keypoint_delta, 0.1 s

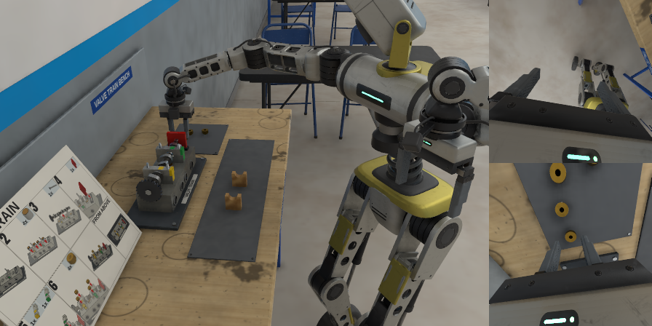R -253 691 1401, 0 100 0, 99 0 -14, 40. L 309 453 653, 0 100 0, -46 0 89, 110. Base. Camera 745, -2 50 86, 100 4 0

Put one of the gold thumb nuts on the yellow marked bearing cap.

R501507500499500500499500500 L500500500 B500500500
